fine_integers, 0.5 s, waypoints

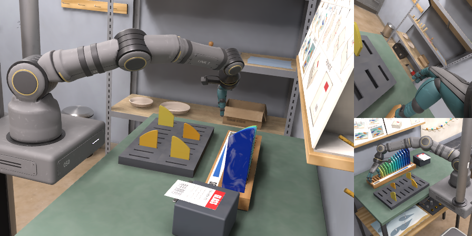R 495 408 112, 5 6 -100, -20 98 4, 74, tips 13 -4 104, 18 83 105, 3 83 105. Base. Camera 652 -805 498, -23 91 -34, 96 27 8
49486,40800,11201,-3151,30693,774,7413,1256,-403,10413,1791,8272,10510,301,8269,10498,0,0,0

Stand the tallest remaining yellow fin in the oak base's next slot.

42202,40575,11895,-11926,28281,568,7418,1262,-402,10416,1786,8291,10512,303,8289,10497,13,-2,-2
